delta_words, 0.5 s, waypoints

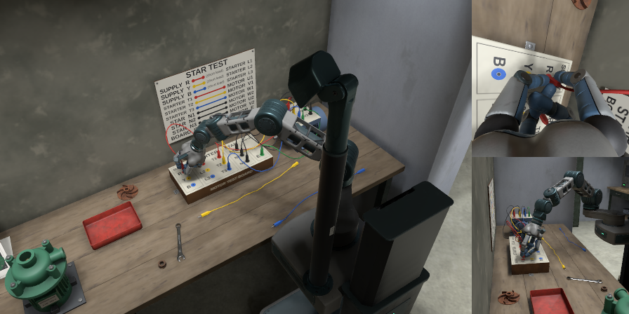R -287 1154 1232, -43 87 22, 5 -23 97, 0, tips 0 -16 157, 24 0 161, 0 -24 98, 2 0 145. Base. Camera 2006, -4 67 74, 100 7 0

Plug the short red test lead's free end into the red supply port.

R right 1 down 4 away 4 ccw 15t500500500i482500492m500500500r507500496 B500500500
